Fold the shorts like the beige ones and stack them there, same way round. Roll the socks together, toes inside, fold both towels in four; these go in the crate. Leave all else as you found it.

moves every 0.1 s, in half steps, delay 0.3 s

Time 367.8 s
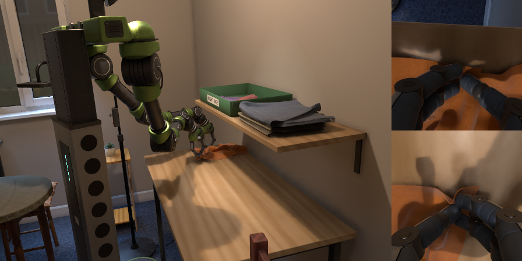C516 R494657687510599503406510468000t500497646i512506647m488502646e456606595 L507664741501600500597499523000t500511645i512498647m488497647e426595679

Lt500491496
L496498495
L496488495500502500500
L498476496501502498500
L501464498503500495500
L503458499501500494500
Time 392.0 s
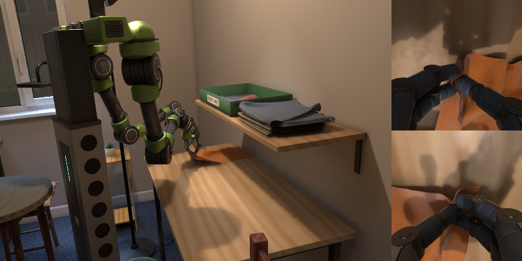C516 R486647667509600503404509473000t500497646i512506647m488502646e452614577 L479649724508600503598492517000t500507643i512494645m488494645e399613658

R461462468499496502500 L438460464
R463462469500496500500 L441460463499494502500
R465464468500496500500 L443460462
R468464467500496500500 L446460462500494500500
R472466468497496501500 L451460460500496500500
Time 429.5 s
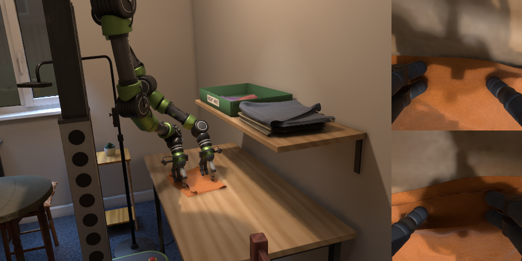C516 R470664612500600500458500591065t500458645i512540647m488540647e434558564 L504664628500600500542500409065t500542645i512460646m488460646e432551653

Rm500501500 Li500500501
hold
Rt500505500i500495500m500495500 Lt500495500i500505501m500505501
R498504499 L496504500i500505500m500505500
Rt500505500 L496506500t500495500
R498504499t500505500i500495500m500495500 Lt500495500i500505500m500505500
Rt500505500i500495500m500495500 Lt500495500i500505500m500505500
Rt500505500m500495500 Lt500495500i500505500
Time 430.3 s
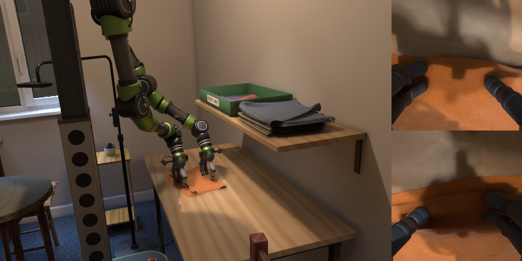C516 R470664612500600500458500591061t500461645i512538646m488538647e434558564 L504664628500600500542500409061t500539646i512461647m488461647e432551653

Rt500505500i500495500m500495500 Lt500495500i500505500m500505500
Rt500505500m500495500 Lt500495499i500505500m500505500
Ri500495500m500495500 L496506500t500494499i500505500
Rt500505500m500495500 Lt500495500m500505500
Ri500496500m500495500 Lt500496500i500505500
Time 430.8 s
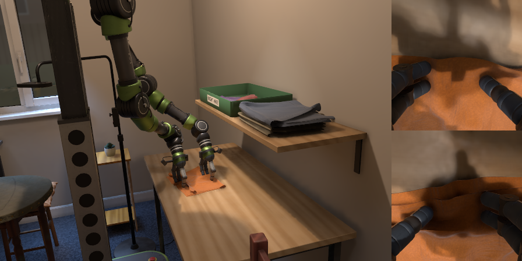C516 R470664612500600500458500591052t500465645i512534646m488534647e434558564 L504664628500600500542500409052t500533646i512464646m488464646e433551653

Rt500504500i500496500m500495500 Lt500496501
Rt500505500i500496500m500495500 Lt500496500i500504500m500504500
Ri500496500m500495500 Lt500495500i500504500
Rt500504500i500496500m500495500 Lt500495500i500504501m500504501
Rt500504500i500496500m500495500 Lt500495500m500504501
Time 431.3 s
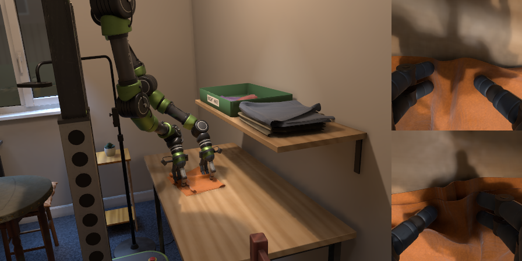C516 R470664612500600500458500591042t500470645i512529646m488528647e434558564 L504664628500600500542500409043t500527645i512468646m488467646e433551653

Rt500504500i500496500m500495500 Lt500495500i500504501
Rt500504501i500496501m500495500 Lt500495500i500505500m500505500
Rt500504501i500496501m500495500 Lt500495500i500505500
Rt500504500i500496500m500495500 Lt500495500i500505500m500505500
Rt500505500i500495500m500495500 Lt500495500i500505500m500504500
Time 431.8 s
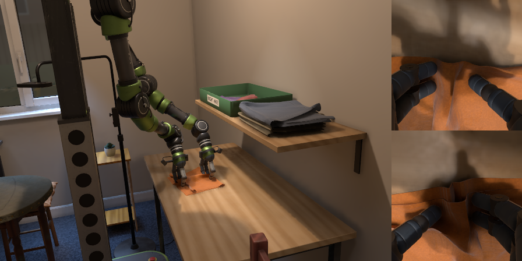C516 R470664612500600500458500591032t500475645i512524646m488523647e434558564 L504664628500600500542500409034t500521645i512471647m488470646e433551653

Rt500506500i500495500m500495500 Lt500495500i500505500m500504500
Ri500496500m500495500 Lt500495500i500505500m500504500
Rt500505500i500496500m500494500 Lt500495500i500505500
Rt500505500i500496500m500494500 Lt500499500m500504500
Rt500505500i500496500m500494500 Lt500501500i500504500m500504500
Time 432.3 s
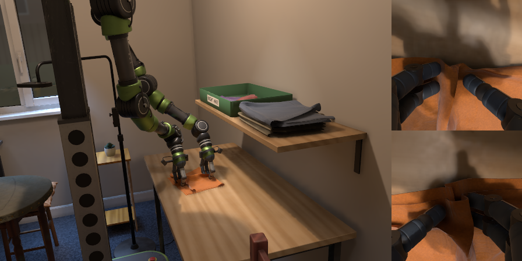C516 R470664612500600500458500591021t500480645i512518646m488517647e434558564 L505664628500600500542500409023t500515646i512475646m488475646e433551653

Rt500505500i500496501m500494500 Li500504501
Rt500505500i500496501m500494500 Li500504500m500504500
Rt500500499i500496500m500494499 Li500504500
Rt500499500i500495500m500493499 Li500505500m500503501
Ri500494500m500493499 Lm500503500
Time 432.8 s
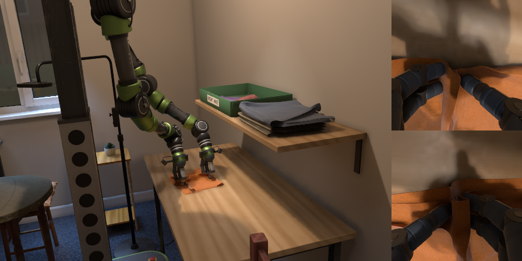C516 R470664612500600500458500591009t500486646i512513646m488510647e434558564 L505664628500600500542500409016t500513645i512480646m488479646e433551653

Li500504500m500504500
Ri500494500m500495499 Li500504500
Ri500494500m500498499 Li500504500m500503500
Rt500502499i500498499m500497499 Li500504500m500503501
Rt500508497i500494497m500492497 Li500504500m500503501
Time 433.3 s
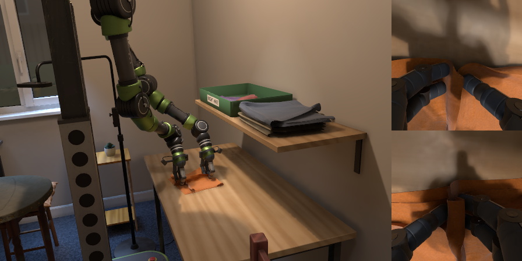C516 R470664612500600500458500591005t500485646i512507647m488505647e434558564 L504664628500600500542500409013t500513645i512484646m488483646e433551653

Rt500514494i500491495m500488494 Li500504500m500504500
Rt500517493i500488494m500486493 Li500505500m500504500
Li500499500m500504500
Rt500515494 Li500499500m500504500
Lm500504500
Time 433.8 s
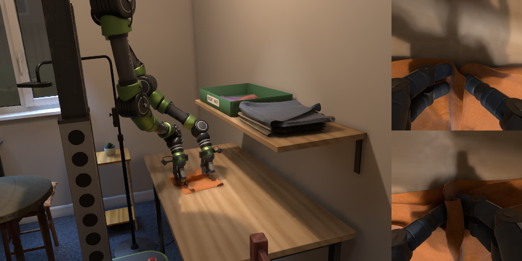C516 R470664612500600500458500591002t500485645i512505646m488503647e434558564 L504664628500600500542500409010t500514645i512487646m488486646e433551653

Lm500504500
hold
Lm500504500
L494504499t500497499i500501500m500501500
R498496496500498500500 L493496500500498500500t500492497i500506498m500505498
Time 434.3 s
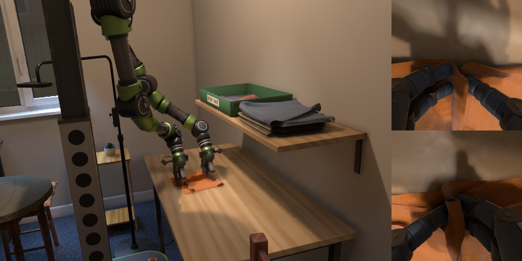C516 R470664612500600500458500591000t500486645i512504646m488503647e434558564 L504664628500600499542499409007t500513645i512488646m488491646e433551653

R495486497501496498500 L492484502501496498500t500486494i500510496m500509496
R495474497504494498500 L491470504501494498500t500487494i500510496m500510496
R495466497504494498500 L490462506502492497500
R494460494504490498500 L487458506502490497500
R495458497503488499500 L486456508500486496500
R496456495501484498500 L484456512499484497500
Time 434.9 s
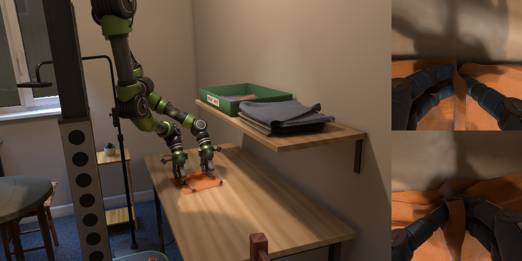C516 R470661612501600501456499590000t500487645i512504646m488503647e433559562 L504661628501600500544500410001t500510644i512490645m488493645e428553654

R498454496501480498500 L484454516499480497500
R498452496502478497500 L482454519499478497500
R496452495502476497500 L481452521500478496500
R496450495500476496500 L479452520500478496500
R499450495500476496500 L479450520500476496500
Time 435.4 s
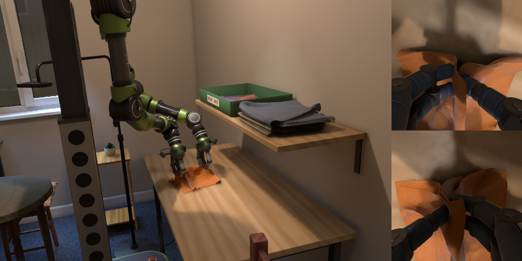C516 R469652611501600502446499584000t500487645i512504646m488503647e429559554 L501652631503600500554499416001t500510644i512490645m488494645e414557656

R501450494500474496500 L481450521500474496500
R505450496499474495500 L482452522500472496500
R506452497499472495500 L483452520500472496500
R510452499499474495500 L483454518500474496500
R510456499499474495500 L483456518499474495500
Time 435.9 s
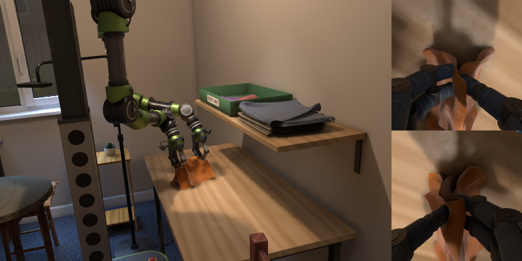C516 R469641610504600504431500573000t500487645i512504646m488503647e426559545 L497641635506600501568497427001t500510644i512490645m488494645e401559658

R510458499499476495500 L483458518499476495500
R510460499500478496500 L485460517500476496500
R510464499500478496500 L488462516500478496500
R512466500500480496500 L489466515500480496500
R512472500499484495500 L490470513500484496500
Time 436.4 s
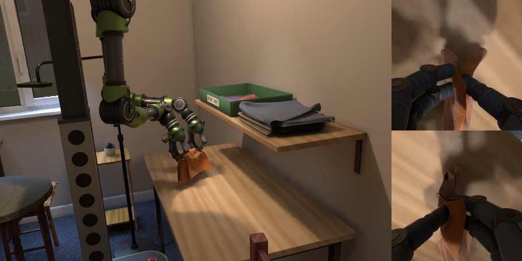C516 R472631610507600503419503558000t500487645i512504646m488503647e424558540 L494632640509600501581493442001t500509644i512490645m488494645e391559659

R507480500500490496500
R503490499 L495490504501494498500
R499496497500498500500 L497496501500498500500
R498500499
hold
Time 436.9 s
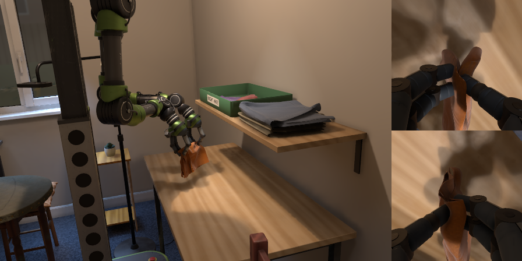C516 R474625610509599504412506548000t500487645i512504646m488503647e423557537 L492626642512599503587491452001t500509644i512490645m488494645e385558660

hold
hold
hold
L496502500
hold
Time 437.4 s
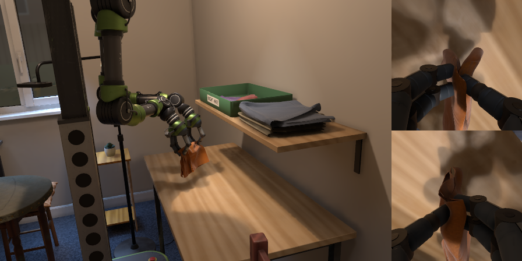C516 R474625610509600504412506547000t500487645i512504646m488503647e422557537 L492625642512599503588491453001t500509644i512490645m488494645e385558660

hold
hold
hold
hold
hold
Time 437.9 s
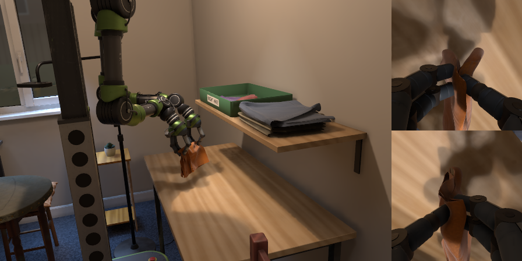C516 R474625610509600504412506548000t500487645i512504646m488503647e422557537 L492626642512599503588491453001t500509644i512490645m488494645e385558660

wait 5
B498495502
B494484508
B489470515
R497498489 B485458520
B482449524
B480443527
B480443527
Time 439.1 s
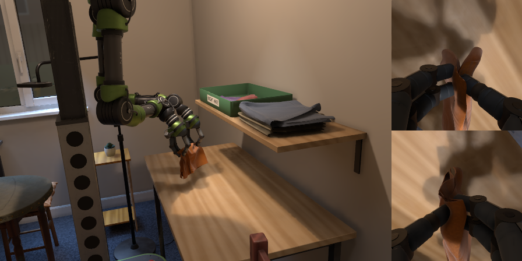C516 R473625605509600504411506545000t500487645i512504646m488503647e424557531 L490626638511599502589491455001t500509644i512490645m488494645e383558653

L501500503 B481447526
B484455522
B488465517
B492478511
hold
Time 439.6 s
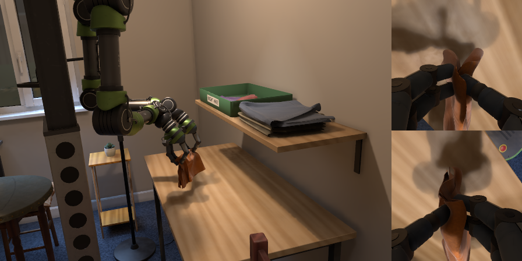C516 R472625579508599506407506536000t500487645i512504646m488503647e430557503 L485625614511599505593491464001t500509644i512490645m488494645e378558622

hold
hold
hold
hold
hold
